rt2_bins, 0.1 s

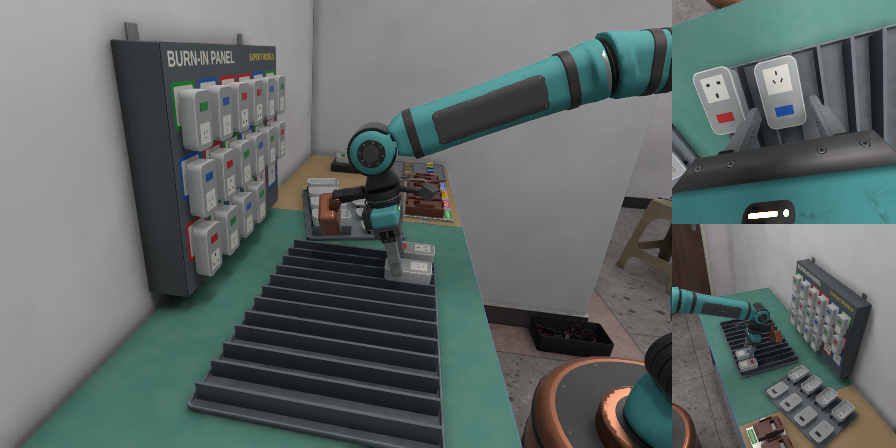R 618 -231 64, -26 12 -96, 43 90 0, 68. Camera 927 427 437, -24 -89 -39, -97 25 4

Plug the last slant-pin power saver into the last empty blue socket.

0 128 128 126 128 128 128 98
